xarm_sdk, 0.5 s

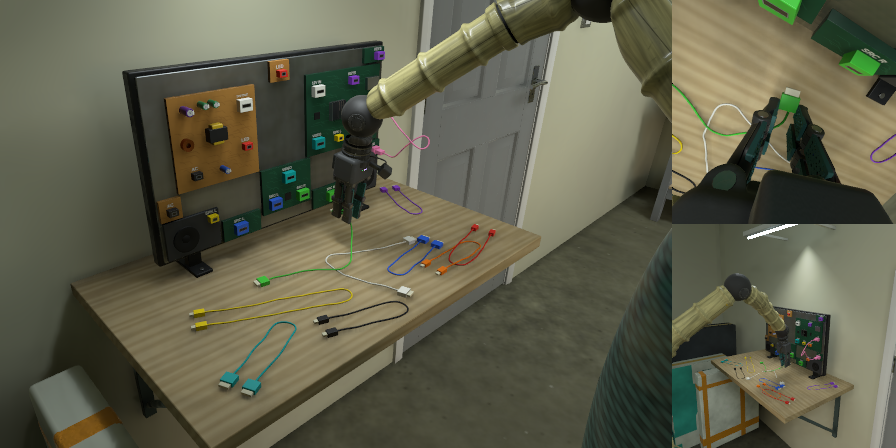R 866 -99 78, 16 3 -99, 26 -97 2, 22. Camera 14 575 589, 71 -54 -45, -60 -80 1
arm.set_servo_cartesian([866.0, -99.3, 77.8, 179.1, -9.3, 15.1])
arm.set_gripper_position(164)

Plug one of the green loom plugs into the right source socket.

arm.set_servo_cartesian([902.1, -149.2, 78.8, 179.7, -10.3, 6.1])
arm.set_gripper_position(0)
